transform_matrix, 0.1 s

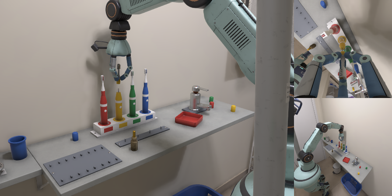R 588 94 222, 5 0 -100, 49 -87 2, 9, tips 0 -13 145, 10 6 145, -12 6 145. Base. Camera -253 635 466, 73 -60 -31, -63 -78 1
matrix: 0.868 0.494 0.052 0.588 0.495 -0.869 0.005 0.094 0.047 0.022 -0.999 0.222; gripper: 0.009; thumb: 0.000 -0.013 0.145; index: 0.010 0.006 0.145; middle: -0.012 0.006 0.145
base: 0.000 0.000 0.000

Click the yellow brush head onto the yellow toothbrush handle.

matrix: 0.865 0.502 0.021 0.590 0.502 -0.865 0.007 0.093 0.021 0.004 -1.000 0.214; gripper: 0.000; thumb: 0.000 -0.007 0.142; index: 0.003 0.002 0.141; middle: -0.004 0.002 0.141
